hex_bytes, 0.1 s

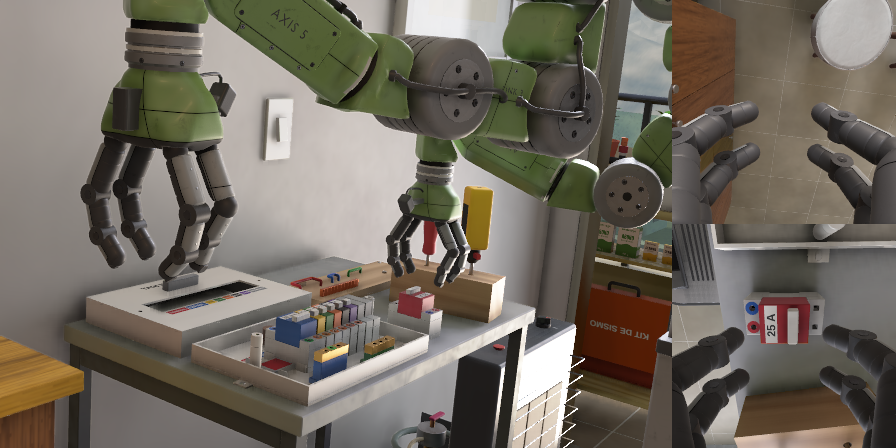R 175 372 1433, 0 100 0, -81 0 58, 58, tips 18 -37 146, 18 37 147, -18 37 147, -18 -37 146. L -131 188 718, 0 100 0, 87 0 -50, 39, tips 18 28 146, 18 -27 146, -18 -27 146, -18 28 147. Base. Camera 1313, 2 21 98, 100 -8 0

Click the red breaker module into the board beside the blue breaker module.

7F57F78038008008008AD800800800800800800800800800800800800800800800800800800B1F800800800800800800800800800800800800800800800
